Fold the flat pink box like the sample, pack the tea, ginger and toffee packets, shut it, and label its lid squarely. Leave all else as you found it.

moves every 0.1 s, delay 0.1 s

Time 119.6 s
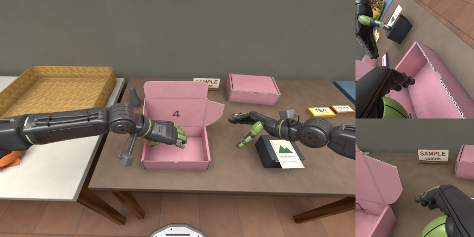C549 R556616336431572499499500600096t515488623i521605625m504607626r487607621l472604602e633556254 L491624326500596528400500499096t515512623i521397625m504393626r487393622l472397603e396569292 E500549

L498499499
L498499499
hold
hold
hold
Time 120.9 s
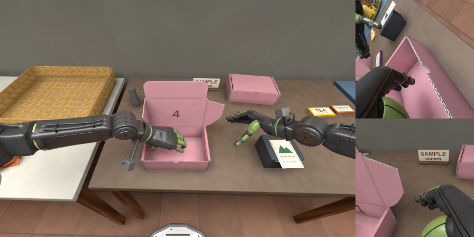C549 R552616339431572500500500600096t515488623i521605625m504607626r487607621l472604602e631556258 L491639326500596527400500500096t515512623i521397625m504393626r487393622l472397603e398575291 E500549

R491501509 L499527498
R491500508 L500517498
R494499505 L500508499
Li501497499
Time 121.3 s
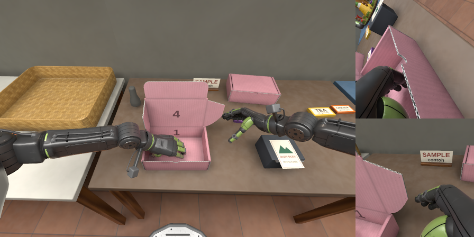C549 R550617342431572500500500600096t515488623i521605625m504607626r487607621l472604602e630557263 L491644326501596527400501500096t515513623i520397625m504393626r487393622l472397603e399579290 E500549

R499499499 L498504499i502496499
hold
Li502496498
L499504499500500501500i502497499
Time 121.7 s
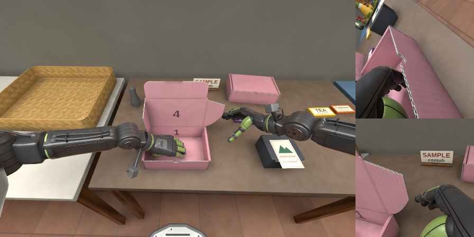C549 R549617342431572500500500600096t515488623i521605625m504607626r487607621l472604602e629558263 L491644327501596527400501500096t515512623i520395624m504393626r487393622l472397603e399579290 E500549

R497499499
R485501496 L499506499i502498499e502499502
R476502491 L498508499i502500500m499500499
R481500482 L498508499
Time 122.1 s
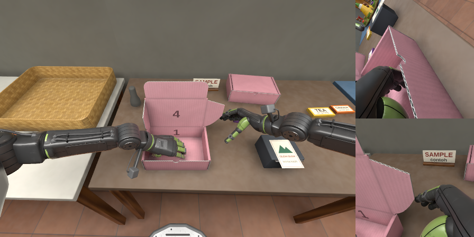C549 R544618341431572500500500600096t515488623i521605625m504607626r487607621l472604602e629560265 L491645327502596528400501500096t514514622i521392623m504394625r487393622l472397603e399579291 E500549

R490499474
R494500473i501501500 Lt501497501i501501500
R493502475 Lt502497501
R489503478 Li502502501m501500501
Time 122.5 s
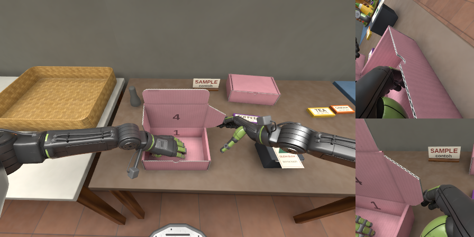C549 R541618330431572500500500600096t515488623i521609623m504607626r487607621l472604602e631563259 L491645327501596528400501500096t514514622i521392623m503394625r487393622l472397603e399579291 E500549

R485503481 Lt502496502
R480501486500501500500i501494502 Lt503495502i502503501
R476500491500502500500i501493503
R473498497500504500500i501493503 Lt503494502i502504501
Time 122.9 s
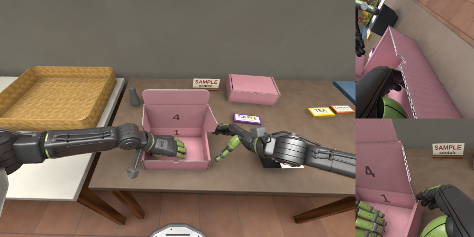C549 R533619324431572502503500600096t515488623i521609623m504607626r487607621l472604602e629568260 L491645327502596528400502500096t514514622i521393623m504394625r487393622l472397603e399579291 E500549

R472496503499507500500i501493503e486517523 Li501505502
R473496509499508500500i501493503e482517527 Li501507502
R474496513500508500500i502495502e481517527 Li501509503m500499500
R478497517500509500500 Lt503493503i501510503
